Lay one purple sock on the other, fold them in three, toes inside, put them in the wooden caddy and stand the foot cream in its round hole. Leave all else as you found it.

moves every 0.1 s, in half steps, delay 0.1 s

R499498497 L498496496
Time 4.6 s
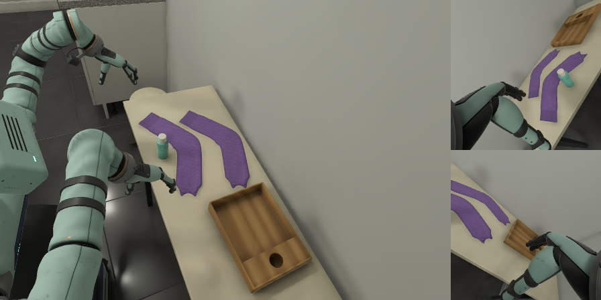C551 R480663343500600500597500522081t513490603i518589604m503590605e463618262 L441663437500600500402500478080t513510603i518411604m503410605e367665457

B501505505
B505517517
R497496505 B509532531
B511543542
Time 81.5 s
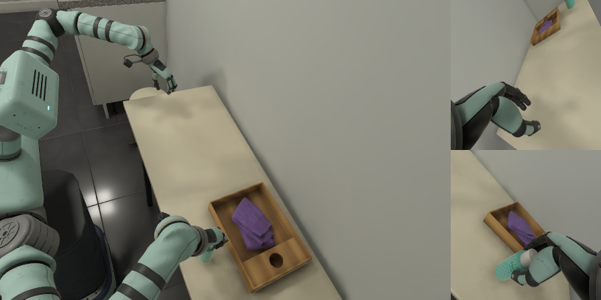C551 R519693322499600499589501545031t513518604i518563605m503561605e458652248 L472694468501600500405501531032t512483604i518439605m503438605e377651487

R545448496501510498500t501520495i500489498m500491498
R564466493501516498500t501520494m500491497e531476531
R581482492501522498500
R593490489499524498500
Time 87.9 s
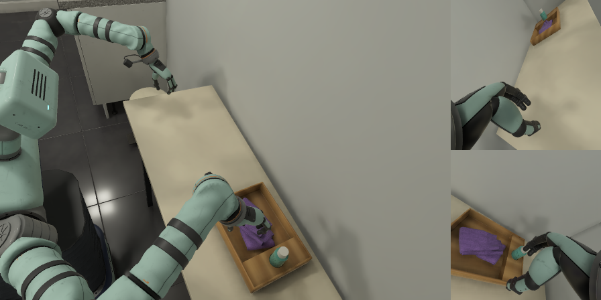C551 R540673326501600500600499507058t513504605i518574605m503574606e471640265 L472694468501600500405501531032t512483604i518439605m503438605e377651487

hold
hold
R496496499
hold
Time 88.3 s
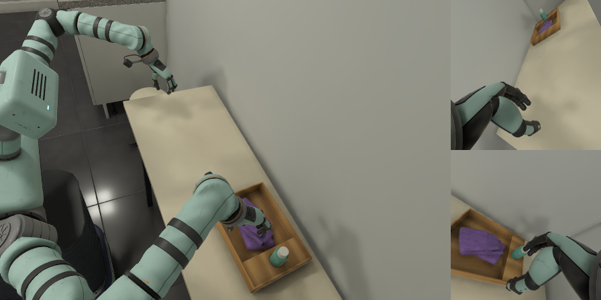C551 R540672326500600500600500507058t513504605i518574605m503574606e471640265 L472694468501600500405501531032t512483604i518439605m503438605e377651487

hold
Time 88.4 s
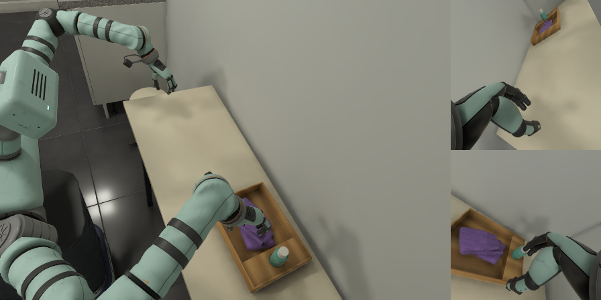C551 R540672326500600500600500507058t513504605i518574605m503574606e471640265 L472694468501600500405501531032t512483604i518439605m503438605e377651487

R498496499
done
